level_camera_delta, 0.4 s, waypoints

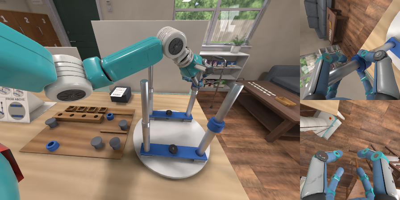R 456 -14 -112, 0 100 0, 85 0 -52, 47, tips 0 -30 123, 29 0 123, 0 30 123, -30 0 123. L 208 170 395, 71 62 33, -9 54 -83, 36, tips 0 32 123, 17 0 119, 0 -18 119, -33 0 123. Base. Head 32 36. Camera 1222, 0 59 81, 100 0 0

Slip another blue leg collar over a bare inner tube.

R500500500500500500499i500500500m500500500r500500500 L499517500500500500485t500489497i500500500m500501500r516500495 B500500500
